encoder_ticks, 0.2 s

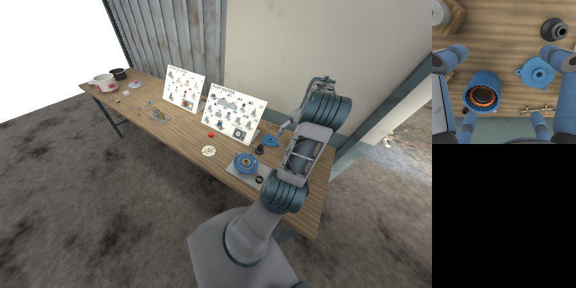R joints 70 -18 22 87 1 69 -38, 377 -489 185, 2 -3 -100, 97 -25 2, 135, tips 0 -77 157, 77 0 157, 0 77 157, -77 0 158. Torso joints 582. Base. Camera 13 132 732, 62 -27 -74, -39 -92 0
2840,1844,2297,3035,2059,2839,1611,135,0,-77,157,77,0,157,0,77,157,-77,0,158,582,0,0,2048

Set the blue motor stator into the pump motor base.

2837,1895,2420,2867,2058,2868,1564,135,0,-77,157,77,0,157,0,77,157,-77,0,157,582,0,0,2048
